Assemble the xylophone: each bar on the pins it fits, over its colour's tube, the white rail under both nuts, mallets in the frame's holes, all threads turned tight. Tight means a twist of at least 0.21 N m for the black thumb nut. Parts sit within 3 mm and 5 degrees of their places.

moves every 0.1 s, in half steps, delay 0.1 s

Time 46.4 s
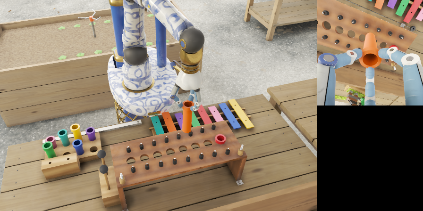C542 R522668440500600500600500510035t500475646i522513646m478513645e474590504

R580534489
R550558493
R523562497
R505550498
R498528501i481488490m518489491
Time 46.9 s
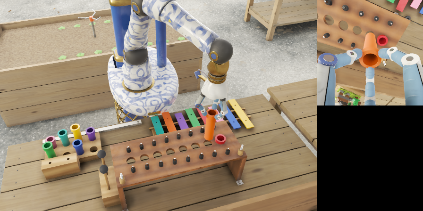C542 R541678438500600500600500510035t500475646i522513646m478513645e483597492

hold
hold
hold
R497506497
R497514497
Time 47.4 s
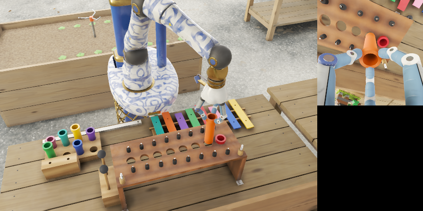C542 R541682438500600500600500510035t500475646i522513646m478513645e483597492

R497520497
R499526498
R500544500
R501564502
R500580500
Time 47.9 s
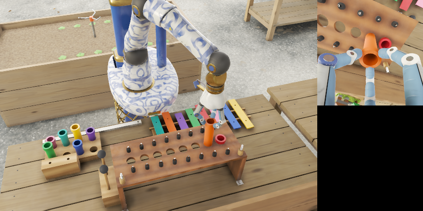C542 R541689437500600500600500510035t500475646i522513646m478513645e484598489

R502588499
R500584500
R500572500
R500552500
R500534500t500512495i485491493m514492494
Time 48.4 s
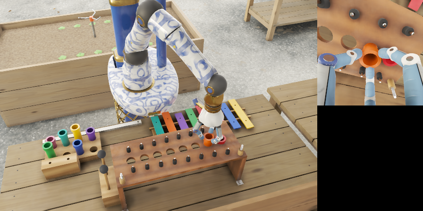C542 R541710437500600500599500510035t500475646i522513646m478513645e488604482

R500518500t500504498i495497498m505497498
Rt500499500i501500500m499500500
Rt500499500i501501500m499501500
Rt500498500i501501500m499501500
Rt500498500i502501500m498501500
Rt500495500i504502500m496502500
Rt500495500i504502500m495503500
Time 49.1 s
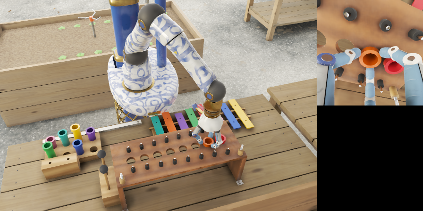C542 R541715437500600500600500510041t500472646i525514646m476514646e489606480

hold
Rm498501501
Rt500499501i501501501
hold
Ri501501500
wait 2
R500478500
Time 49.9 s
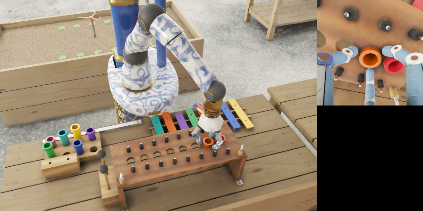C542 R541715437500600500600500510052t500466647i529517646m471517647e489606480

R498452501t500498500i502501500m498501500
R487430501
R472424501
R439442505m499501500
R407468506
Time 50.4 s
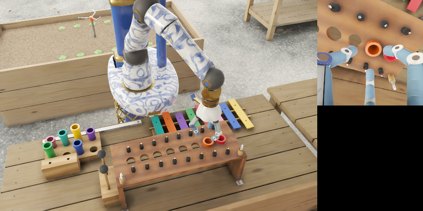C542 R537700437501600499599499510056t500465647i531518646m469518647e485601486

R383490508
R376502511
R373506515
R373508515
R372508517
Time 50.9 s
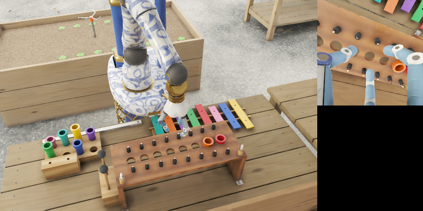C542 R506699440501600499599499510056t500465647i531518646m469518647e472592498

R373508519
R374506523
R377506524
R381506527
R390506524
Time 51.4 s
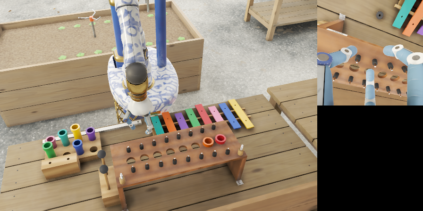C542 R473701446501600500599499510056t500465647i531518646m469518647e465588510

R417506519
R440504513
R445504513
R432508519
R411516526
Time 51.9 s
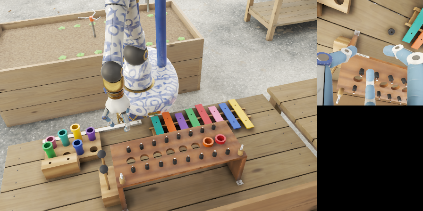C542 R453702451501600500599499510056t500465647i531518646m469518647e461588513

R392524532
R384530538
R384534540
R385536542
R385536542
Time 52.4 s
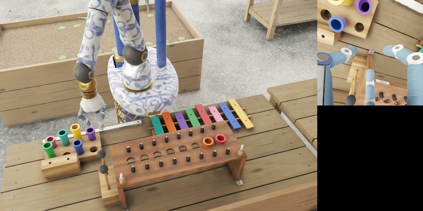C542 R425710460501600500599499510056t500464647i531518646m469518647e454589511

R388534543e440518487
R396532542e438520493
R419526534
R444518522
R472508510
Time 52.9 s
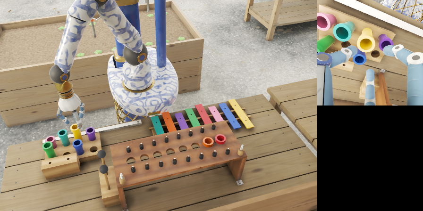C542 R399718471501600500599499510056t500464647i531518646m469518647e439594508

hold
R500500500499502503500
hold
hold
R500518500
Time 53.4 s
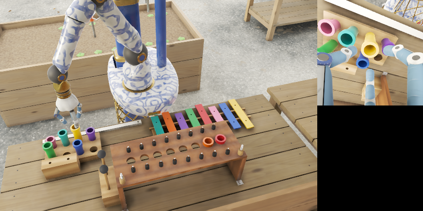C542 R397719472500600499600500509056t500464647i531518646m469518647e437594508

R501536497t500504500i498499500m503498500
R501542497t500509500i493496500m508495500
R500536500t500502499i498499500m502499499
R501522502t500506498i492496498m508496498
R500508500t500503500i499499500m502499500
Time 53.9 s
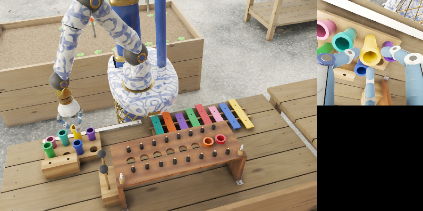C542 R397727471500600500600500509046t500470646i527516646m474515646e432597504

Ri497498501m503498501
Rt500503501i498499501m502498501
R500500500t500498500i496498500m503498500
Rt500505498i495497498m506497498
R500496500t500511496i487493495m513493494
R500478500t500517493i481489490m520489489
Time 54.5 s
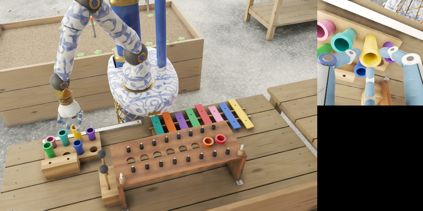C542 R397728471500600499600500509039t500473647i524514647m477513647e432598504

R500454500i480489490m520488490
R500430500m518489490
R502414499t500514494m518489491
R504406498
R509408496t500515494m519489490
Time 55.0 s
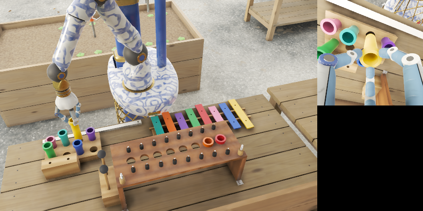C542 R397714471500600499600500509035t500475646i523513646m478513646e440593510

R529414487
R553422477
R581436466
R600452460
R610460456
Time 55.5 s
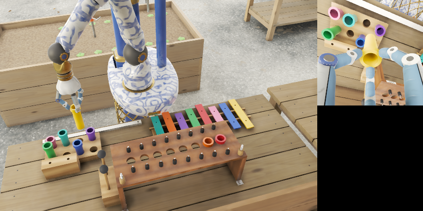C542 R408693467499600499600501509035t500475646i523513646m478513646e455587519

R612462457
R615462458501498497500
R611462460
R598468465
R580474473
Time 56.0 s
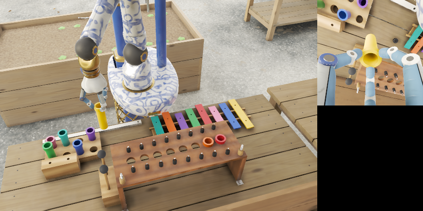C542 R437682456499600500599501510035t500475646i523513646m479513646e465586525

R559482480
R549486483
R565484478
R591482473
R612484470
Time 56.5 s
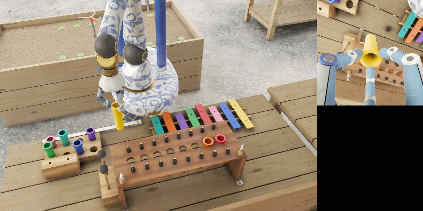C542 R455677450500600500599500510035t500475646i523513646m479513646e467586526

R618490470i480490490m518489491
R620492469
R618492470
R599492476
R576494484
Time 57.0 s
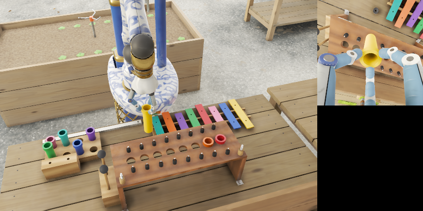C542 R485674442499600500599501510035t500475646i522514646m478513646e467587518

R559496489
R556496488
R577496486
R599494482
R616496480e516524427
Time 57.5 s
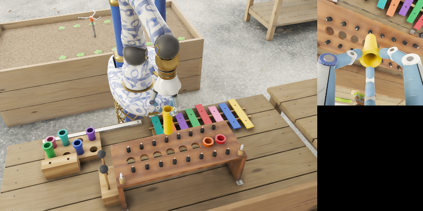C542 R504672438500600500600500510035t500475646i522514646m478513646e468589509

R612506481
R586532486
R554558494
R524562496m520490491
R506550499
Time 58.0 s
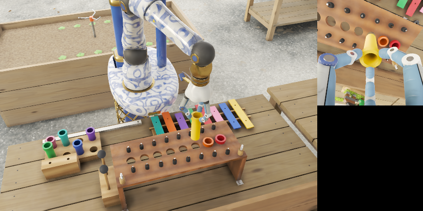C542 R528678434500600500600500510035t500475646i522514646m478513646e473595492

R498528501
hold
hold
hold
R497506497
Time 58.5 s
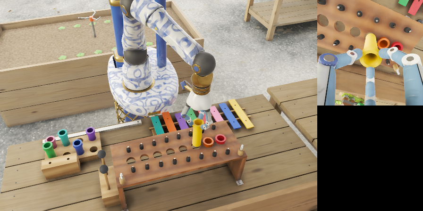C542 R529685434500600500600500510035t500475646i522514646m478513646e474597489

R494512496t500514494i481491491m519490491
R494516496
R497520499
R500534500
R500550500
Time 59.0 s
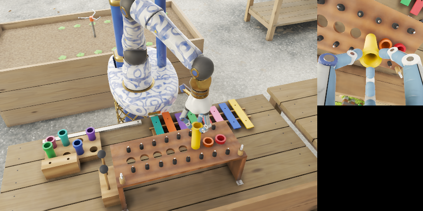C542 R528690434500600500600500510035t500476646i522514646m478513646e474597488

R502570499
R503582501
R501580502
R501568502
R500550500
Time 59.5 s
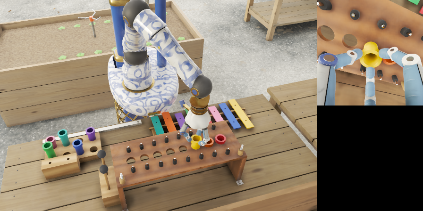C542 R528709434500600500600500510035t500476646i522514646m478513646e476602481

R500532500t500511496i485492494m515492494
R498516501t500504499i495497498m505497498
Rt500499500i501500500m499500500
R500500500t500499500i501501500m499501500
Rt500498500i501501500m499501500
Rt500498500i501501500m498501500
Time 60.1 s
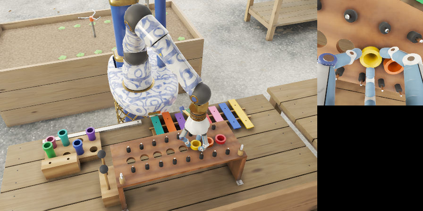C542 R528715434500600500600500510039t500474646i524515646m476514646e477605478

Rt500494500i504503500m495503500
Rt500494500i505502500
Ri504501500m496502500
hold
Rt500499500
hold
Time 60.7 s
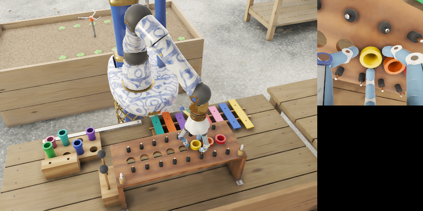C542 R528715434500600500600500510052t500467646i529517646m471517647e477605478

hold
R500478500
R498456501
R490434502
R477426502t500498500i502501500m498501500
R445440505
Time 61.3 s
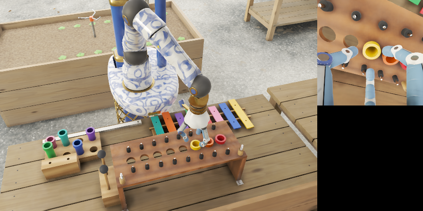C542 R527705434500600499599500510052t500466646i529517646m471517647e476602482

R414466508
R392488508
R382500511
R378506510
R378506510
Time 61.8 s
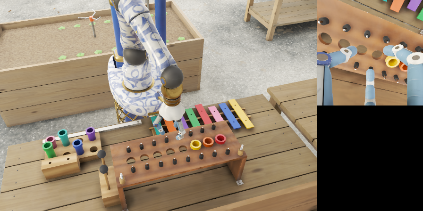C542 R502699436501600499599499510056t500465646i531518646m469518647e466594494

R380506510
R380506510
R378508510
R378508510e469496518
R378506510
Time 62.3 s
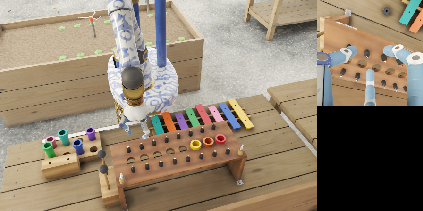C542 R470701439501600500599499510056t500465646i531518646m469518647e459590504

R378506510
R380506510
R380508510
R380512510
R380518511
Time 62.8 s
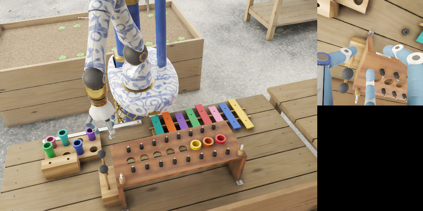C542 R438703441501600500599499510056t500465646i531518646m469518647e450591506

R381524509
R381530509
R384532510
R384534510
R384534510
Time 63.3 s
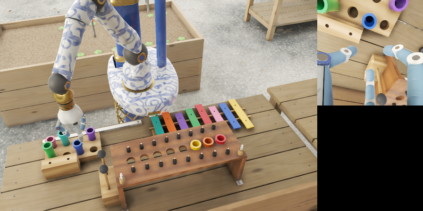C542 R407710444501600500599499510056t500465646i531518646m469518647e435596503

R383536508e431542491
R388534508e431546493
R396532507e438546494
R419524505
R447516504
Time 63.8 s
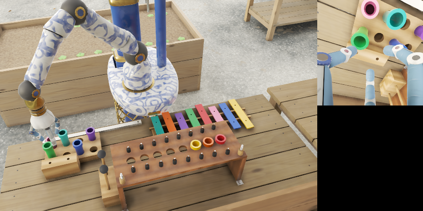C542 R378719447501600500599499510056t500465646i531518646m469518647e418608501

R474506501
hold
hold
hold
hold
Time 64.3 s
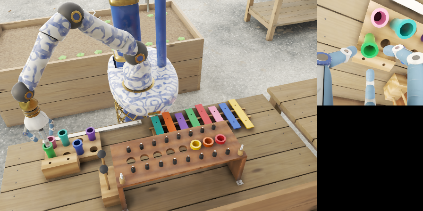C542 R373720447500600500600500510056t500465646i531518646m469518647e414611501

R501518497
R502538495t500502500i498499500m502498500
R500546496t500508500i493496500m507496500
R501538497t500503500i498499500m502499500
R501522502t500505499i493496498m507496498
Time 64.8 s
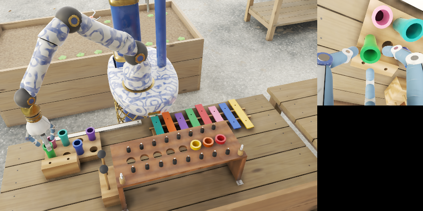C542 R373727446500600500599500510048t500469646i528516646m472516647e412614499

R501508502t500501500i499499500m502499500
Rt500504500i497498500m504498500
Rt500503501i498499501m502498501
Rt500504501i497498501m503498501
Rt500501500i499500500m501499500
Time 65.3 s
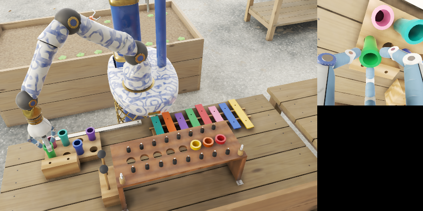C542 R373729447500600500599500510040t500473647i525514646m476514647e411615498

R500496500t500507497i491495496m509495496
R500478500t500513494i483490492m517490491
R500454500t500514494i482489491m518490491
R500430500t500515493i481489490m519489490
R502414499i480489490m519489490
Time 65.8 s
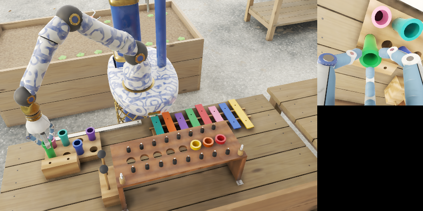C542 R373723447500600500600500510036t500475646i523513646m478513646e412613499

R510408498
R523410497i480488490
R548418494
R573426492
R598438489
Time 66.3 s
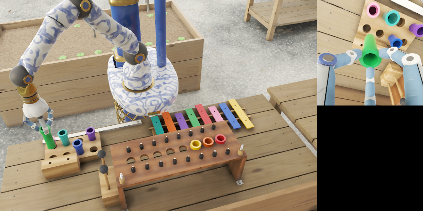C542 R380700446500600499600500510035t500475645i523513646m479513646e422603505

R613450487502500499500
R619456487
R619458487
R619458487
R619458487
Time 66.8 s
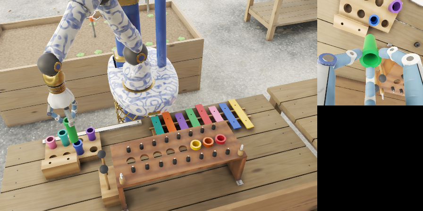C542 R409687442499600500600501510035t500475645i523513646m479513646e441592509

R621460486
R621462488
R621470488
R623478487
R624486484
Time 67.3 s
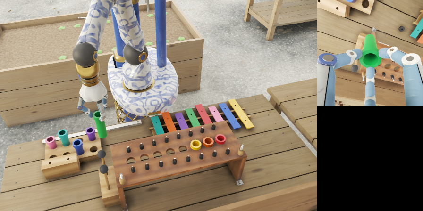C542 R441678439499600500600501510035t500475645i523513646m479513646e456588514

R627490485
R627494485
R625494486
R624494484
R624492484
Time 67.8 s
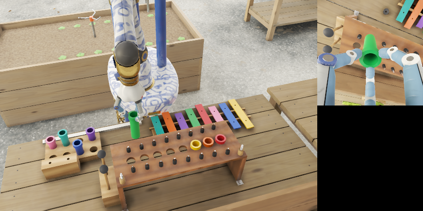C542 R474675435499600500600501510035t500475645i523513646m479513646e461588513

R625492486e499514454
R623492487
R621498488
R614508487
R586534491
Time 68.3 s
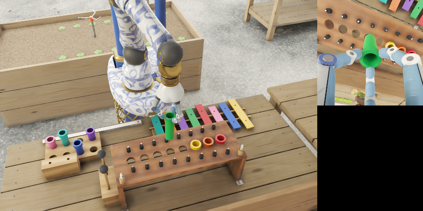C542 R506674432499600500600501510035t500475645i523513646m479513646e463592500

R552558494
R523562497
R506550499
R498528501
hold
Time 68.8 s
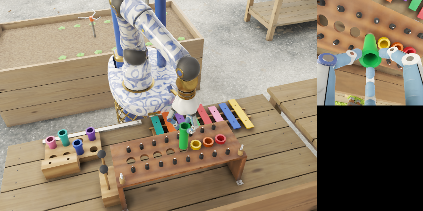C542 R516687430500600500600500510035t500475645i523513646m479513646e466597489

hold
hold
R500508500
R500516500
R500526500
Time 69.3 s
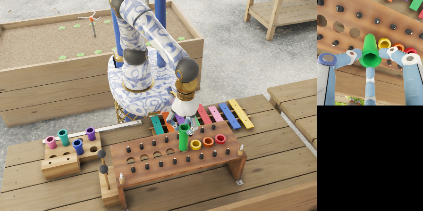C542 R516689430500600500600500510035t500475645i523513646m479513646e466597489

R500534500
R500558500
R500580500
R500586500
R498578501
